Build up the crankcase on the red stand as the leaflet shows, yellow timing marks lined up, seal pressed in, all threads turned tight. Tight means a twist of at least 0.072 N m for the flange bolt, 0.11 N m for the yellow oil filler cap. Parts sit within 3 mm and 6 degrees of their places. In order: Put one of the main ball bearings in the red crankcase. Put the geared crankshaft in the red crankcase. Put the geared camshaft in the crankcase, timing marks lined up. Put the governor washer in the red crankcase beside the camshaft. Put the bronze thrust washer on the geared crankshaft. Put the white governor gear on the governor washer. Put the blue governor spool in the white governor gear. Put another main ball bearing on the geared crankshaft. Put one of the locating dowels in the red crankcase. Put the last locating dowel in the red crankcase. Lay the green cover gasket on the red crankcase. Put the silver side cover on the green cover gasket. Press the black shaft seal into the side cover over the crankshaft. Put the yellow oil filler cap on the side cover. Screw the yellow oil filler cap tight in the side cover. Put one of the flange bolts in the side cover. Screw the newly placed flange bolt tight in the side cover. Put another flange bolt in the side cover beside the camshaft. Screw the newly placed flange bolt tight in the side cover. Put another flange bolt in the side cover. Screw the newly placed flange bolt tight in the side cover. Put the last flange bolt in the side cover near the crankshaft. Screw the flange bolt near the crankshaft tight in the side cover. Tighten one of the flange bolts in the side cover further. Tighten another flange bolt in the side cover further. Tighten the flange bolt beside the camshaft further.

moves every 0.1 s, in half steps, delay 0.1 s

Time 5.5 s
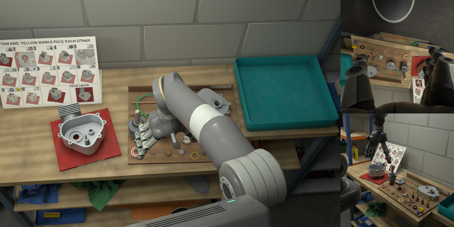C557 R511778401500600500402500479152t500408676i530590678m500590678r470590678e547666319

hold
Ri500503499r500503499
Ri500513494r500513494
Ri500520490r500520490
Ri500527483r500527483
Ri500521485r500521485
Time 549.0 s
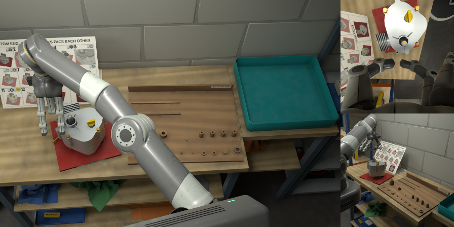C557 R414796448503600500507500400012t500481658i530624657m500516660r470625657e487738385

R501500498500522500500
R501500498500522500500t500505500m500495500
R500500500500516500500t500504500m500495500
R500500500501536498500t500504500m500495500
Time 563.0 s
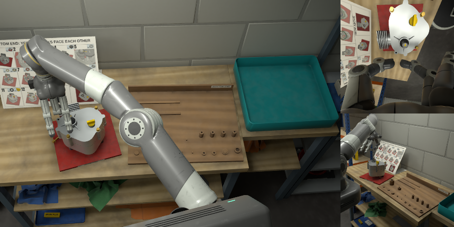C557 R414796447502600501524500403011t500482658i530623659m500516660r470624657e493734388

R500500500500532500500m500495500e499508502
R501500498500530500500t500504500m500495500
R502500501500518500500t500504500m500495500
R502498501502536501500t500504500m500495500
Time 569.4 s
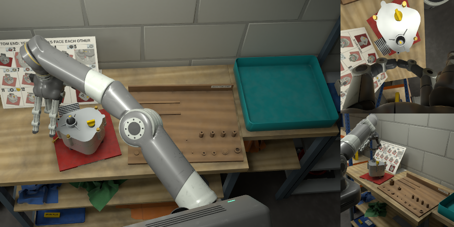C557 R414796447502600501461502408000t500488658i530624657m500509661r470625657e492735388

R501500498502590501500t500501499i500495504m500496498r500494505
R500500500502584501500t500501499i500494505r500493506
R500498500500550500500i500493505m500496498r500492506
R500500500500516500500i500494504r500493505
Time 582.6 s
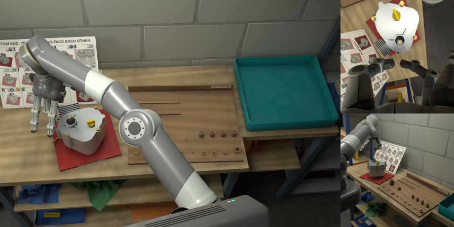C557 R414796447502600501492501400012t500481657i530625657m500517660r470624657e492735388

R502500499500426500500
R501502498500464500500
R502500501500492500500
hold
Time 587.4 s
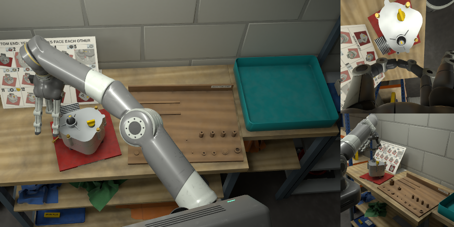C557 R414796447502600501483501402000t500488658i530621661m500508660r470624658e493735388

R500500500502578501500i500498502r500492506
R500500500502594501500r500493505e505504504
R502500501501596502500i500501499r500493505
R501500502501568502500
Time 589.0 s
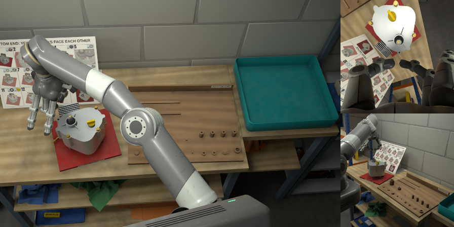C557 R415796447502600501478501402012t500481658i530618662m500516660r470624657e493734388

R501500498498406499500e501504502
R502500501500436500500i500504497
R502500501500474500500i500504496
Ri500502498
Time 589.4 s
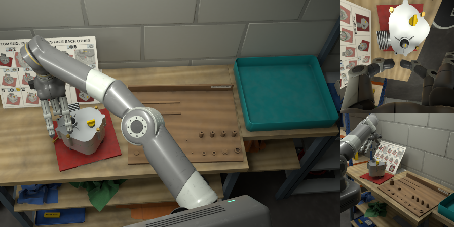C557 R415796447501600501526501404012t500481657i530623659m500517660r470625657e494734389

hold
Rt500502500m500499500
R501500502500508500500t500505500m500495500
R500500500500518500500
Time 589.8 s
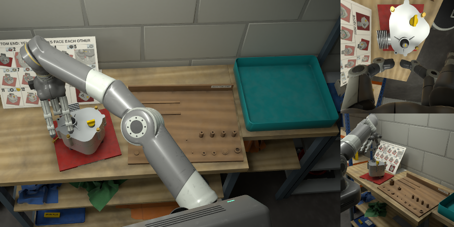C557 R415796447501600501524501403009t500483657i530624657m500515660r470625657e494735389

R501500498500520500500t500504500m500495500
R500500500500516500500t500504500m500495500
R502500501500536500500m500495500
R500500500502570501500t500504500m500496500
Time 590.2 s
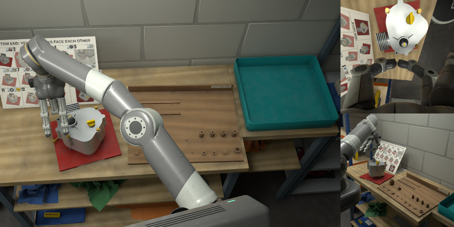C557 R415796447502600501504501400000t500487658i530624657m500509660r470625657e493735388

R500498500502588501500t500501500m500499500
R500500500501592502500t500501499i500498501m500497498r500499501e501502504
R500500500501594502500t500501499i500494505m500496498r500496503
R501500502502594501500i500492506r500494505
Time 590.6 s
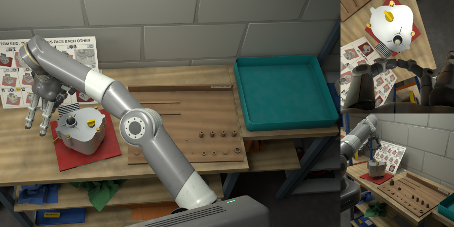C557 R414796447501600501438502422000t500488658i530622659m500508660r470623658e493735389

R500498500502564501500r500494505
R499500498500524500500i500494505r500493506
R502500501500504500500i500496504r500494505
Ri500495504r500497502
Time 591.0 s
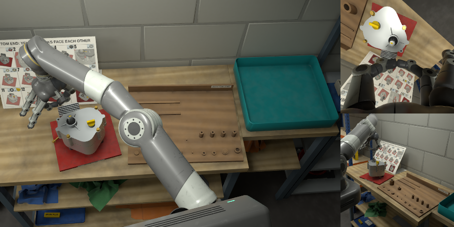C557 R414796447502600501418502443000t500488658i530615665m500508660r470615665e493735388

Ri500497502r500501499
Ri500501499r500502498
R500498500500496500500t500500499i500504497m500499498r500503498
R500498500500490500500t500497500i500508494m500503500r500505496
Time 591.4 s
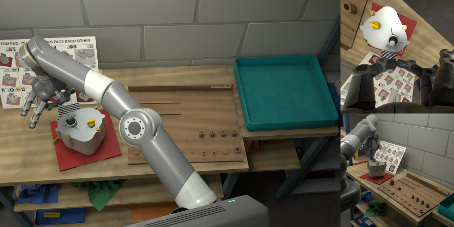C557 R414796447502600501419502442000t500488658i530614666m500508660r470616664e493735388

R500498500498462499500t500494500i500510492m500508500r500508494
R502500501498426499500t500494500i500509492m500508500
R502500501498408499500r500505495e507504506
R502500501498406499500
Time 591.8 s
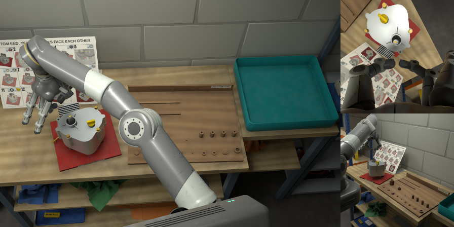C557 R414796447502600501455502411010t500482658i530624658m500516660r470623658e493735388

R500500500498404499500i500501499
R499500498500404500500
R501500498500424500500
R504500501501462498500
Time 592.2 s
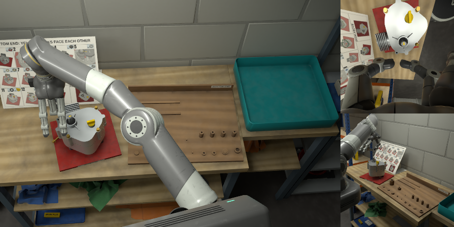C557 R415796447501600501522501402012t500481657i530624657m500516660r470625657e494734389

hold
hold
hold
R500500500500510500500t500505500m500495500
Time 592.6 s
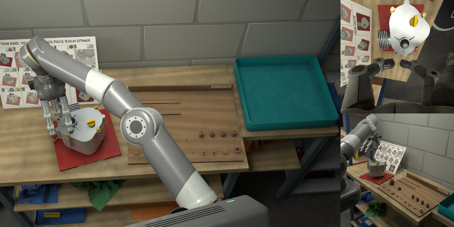C557 R415796447502600502526501403012t500481657i530624657m500516660r470625657e494734389

R500500500500516500500
R498500499500516500500m500495500
R500500500499518502500t500504500m500495500
R502500501499546502500m500495500
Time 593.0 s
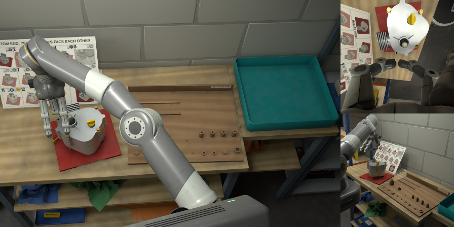C557 R414796447501600501513501401001t500486657i530624657m500511660r470625657e493734388

R502498501502578501500t500503500m500496500
R500500500502592501500t500504500e498506501
R498500499502594501500t500500499i500500501m500498499r500499501
R501500502502596501500t500501499i500496503m500496498r500496504
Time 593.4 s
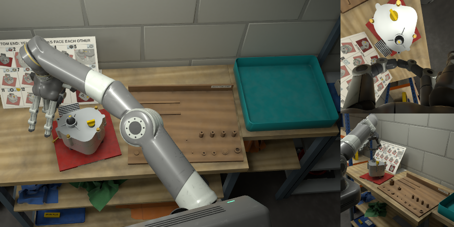C557 R414797447502600501449502414000t500488658i530625656m500509661r470624657e493735388

R500498500501588502500t500501499i500493506r500494505
R500498500499554502500i500493506r500492506
R502500501500518500500i500494505r500492506
Ri500493505r500494505
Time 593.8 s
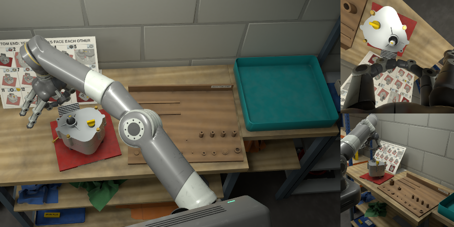C557 R414796447502600501418502443000t500488658i530617663m500508660r470616664e492735388

Ri500494504r500495504
hold
R500498500500494500500t500500499i500502499m500500499r500501499
R500498500500482500500t500496500i500508494m500505500r500508494
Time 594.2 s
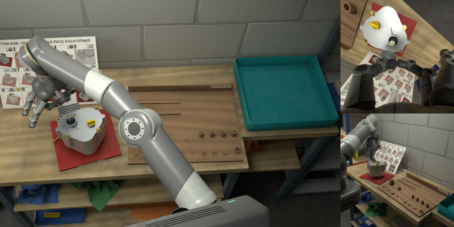C557 R414796447502600501419502441000t500488658i530613666m500508660r470612667e492735388

R500498500498450499500t500494500i500512491m500508500r500512490
R502500501498420499500m500508500r500510492e503504505
R502500501498406499500t500496500m500505500
R502500501498404499500
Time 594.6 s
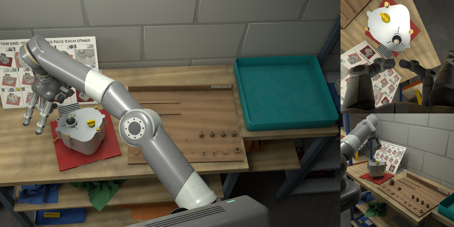C557 R414796447502600501460501408011t500482658i530625657m500516660r470624657e493735389

R500500500498404499500
R501500498501406498500
R501500498500434500500
hold
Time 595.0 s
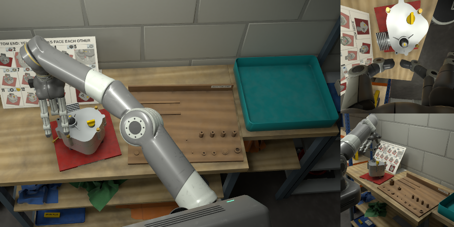C557 R415796447501600501524501403012t500481657i530625657m500517660r470625657e494734389

R500500500500496500500
hold
R500500500500502500500t500502500m500498500
R502500501500516500500t500505500m500495500
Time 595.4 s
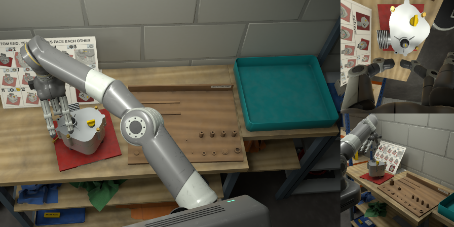C557 R414796447501600501526501403012t500481657i530625657m500516660r470625657e493734388

R502500501500536500500
R500500500500536500500t500504501m500495500e499506502
R500500500500522500500t500503501m500495500
R500500500500536500500t500504500m500495500
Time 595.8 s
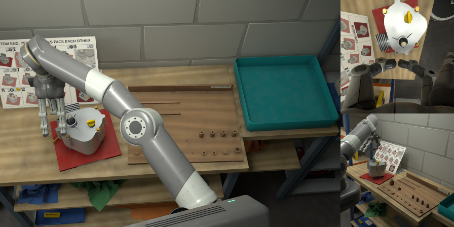C557 R415796447502600501504501400001t500486658i530625657m500510660r470625657e493735389

R500498500502564501500t500504500
R501498498502580501500t500501499m500498499
R500498500502584501500t500502499i500497502m500496498r500495504
R500500500502584501500i500495504r500493506e499506502
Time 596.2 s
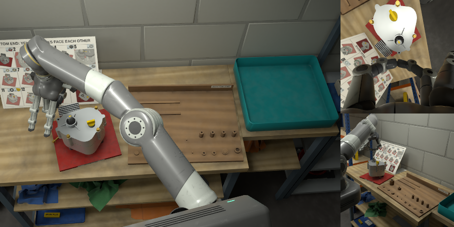C557 R414796447502600501450502414000t500488658i530623658m500508660r470623658e493735388

R500502500501584502500t500502499i500495505r500493506
R501500502501558502500i500492506r500492506
R502498501500524500500i500494505
Ri500498501r500496503
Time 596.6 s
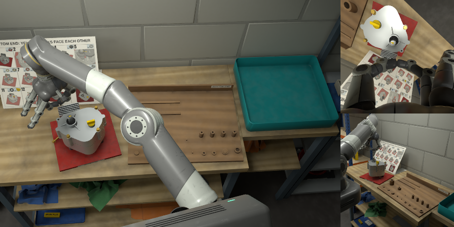C557 R415796447502600501418502443000t500488658i530613667m500508660r470614665e493735389

Rr500497502
Ri500505496
R502498501500494500500t500501499m500498499r500500499
R500496500500488500500t500497499m500503499r500507495
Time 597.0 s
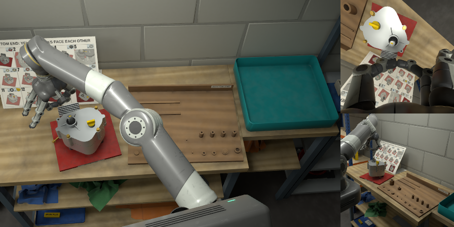C557 R415796447502600501419502442000t500488658i530613667m500508660r470611667e493735388

R500498500500462500500t500493500i500511491m500508500r500512491
R500500500498428499500i500511491m500508500r500510492
R502500501498408499500r500507494
R500500500498404499500t500498500
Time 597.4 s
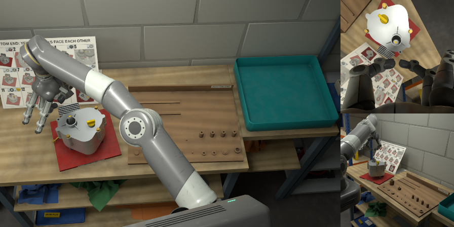C557 R414796447502600501455501411010t500482658i530622659m500516660r470623658e493735388

R502500501498404499500i500502498
R502502499498406499500e503504505
R502500501501424498500i500501499
R500500500500462500500i500503497
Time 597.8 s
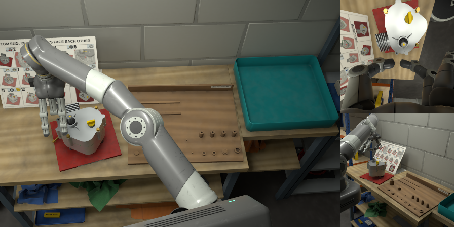C557 R415796447502600501522501402012t500481658i530622659m500516660r470625657e494735389

hold
R501500498500500500500
hold
hold
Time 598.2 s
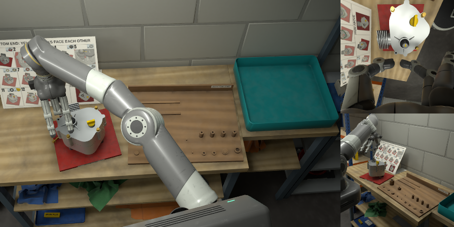C557 R415796447501600501526501403012t500481658i530623659m500516660r470625657e494734389

R500500500500526500500t500505500i500502498m500495500
R500500500500548500500
R500500500500538500500t500505500m500495500
R500500500500524500500t500504500m500495500
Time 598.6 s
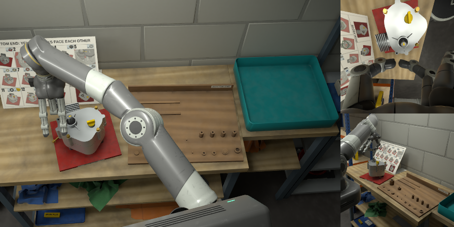C557 R414796447502600501502501400003t500486658i530622660m500512660r470625657e493735388

R500500500502540501500t500504500m500495500
R500500500502568501500t500504500m500496500
R502498501502580501500t500500499m500498499
R500500500502582501500t500502499i500501499m500496498r500496503e501504502
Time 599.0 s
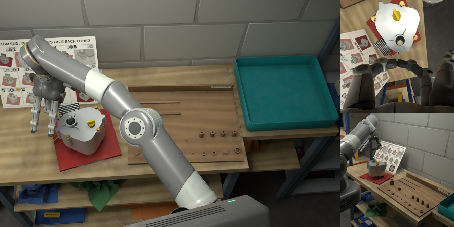C557 R414796447502600501458502409000t500488658i530622660m500509661r470625657e493734388

R500500500501582502500i500499501r500494505
R502500501501576502500t500502499i500498502m500496498r500494505
R500498500500546500500i500498502r500495504
R498498499500516500500i500498502r500494505
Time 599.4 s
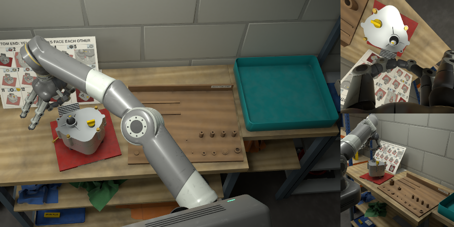C557 R415796447502600501419502442000t500488658i530619662m500508660r470618662e493735388

Ri500498502r500494504
Rr500494504
hold
hold
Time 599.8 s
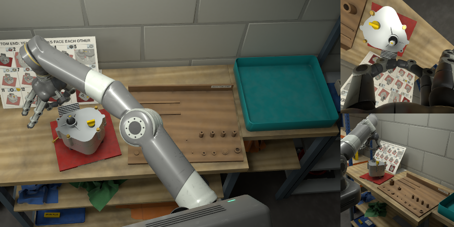C557 R414796447502600501418502443000t500488658i530616665m500508660r470611667e493735388

R500500500500494500500t500500499i500502498m500498498r500501500
R502498501500482500500t500497499i500505496m500503499r500506496
R502498499498450499500t500494500m500508500r500511492
R501500498498420499500t500493500m500509500r500511491
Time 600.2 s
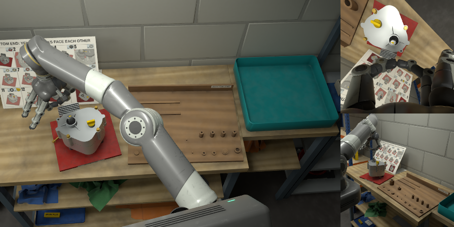C557 R415796447502600501430502428002t500486657i530618663m500511660r470617663e493735388

R500502500498406499500t500495500i500505496m500506500
R502500501499404498500i500505495m500502500e502508501
R502500501499404498500t500499500
R500502500498406499500i500504496
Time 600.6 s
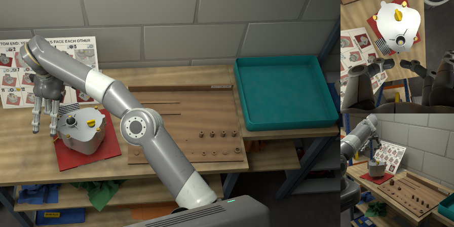C557 R415796447502600501497501400012t500481657i530621661m500517660r470624657e493735389

R500500500500434500500
R502498499500474500500
hold
R500500500
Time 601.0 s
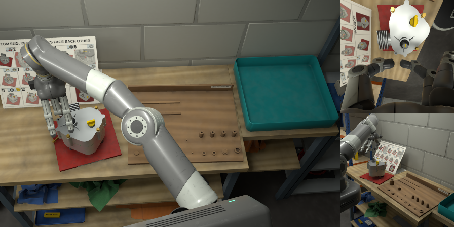C557 R415796447501600501526501404012t500481658i530621660m500516660r470624657e494734389

hold
R500500500
R500500500500518500500
R500500500500542500500
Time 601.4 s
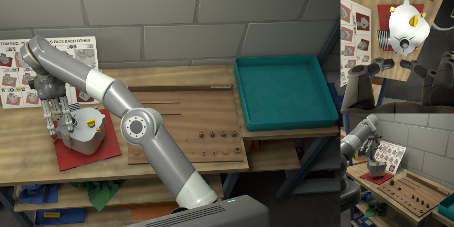C557 R415796447502600501521500402012t500481658i530621660m500516660r470624657e493735389

R500500500502556501500
R500500500502556501500
R500498500500538500500
R500500500500516500500
